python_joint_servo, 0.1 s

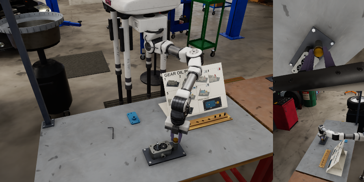R joints -18 95 105 71 81 79 -4, 840 -171 84, 0 1 -100, 73 68 1, 25. Torso joints 674. Base. Camera 1452 -618 872, -78 31 -55, 39 92 -3
arm.servo_j([-0.320, 1.660, 1.825, 1.243, 1.407, 1.371, -0.071])
arm.gripper.move(0.025)
torso.move(0.674)
base.move(0.000, 0.000, 0.000)

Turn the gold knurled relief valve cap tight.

arm.servo_j([-0.325, 1.644, 1.802, 1.245, 1.426, 1.383, 0.451])
arm.gripper.move(0.000)
